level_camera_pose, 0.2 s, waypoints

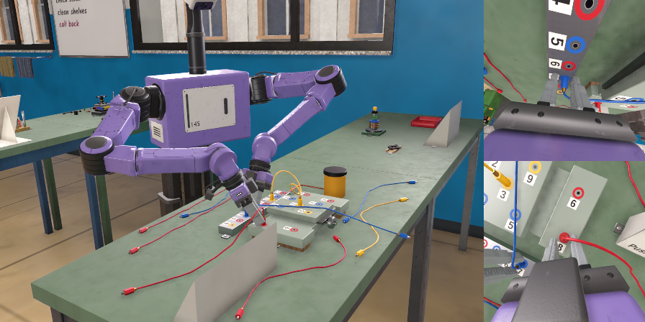R 30 537 1213, 50 87 1, 1 0 -100, 27. L 2 558 1337, -29 86 -42, 83 0 -56, 27. Base. Camera 605, -1 29 96, 100 3 0
R508634553550587501501500400027 L501640584471586458583500444027 B500500500

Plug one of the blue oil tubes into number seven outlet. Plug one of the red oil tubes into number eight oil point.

R507633553 L501638585
